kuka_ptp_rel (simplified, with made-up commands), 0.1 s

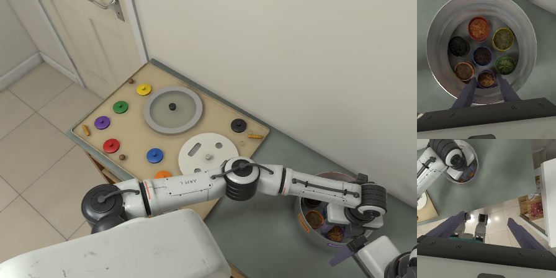R joints 119 31 -79 88 -64 115 -114, 416 -145 1155, 0 0 -100, 0 -100 0, 128. L joints 84 -8 -82 34 79 -90 97, 589 -6 849, 0 0 -100, 82 -58 -1, 59. Torso joints 317. Base. Camera 155 -80 1808, 22 48 -85, 89 -46 -3

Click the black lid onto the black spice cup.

L: PTP_REL {A1 1.73, A2 0.38, A3 1.11, A4 0.67, A5 0.31, A6 -2.02, A7 0.22}
L: GRIP(29.8)
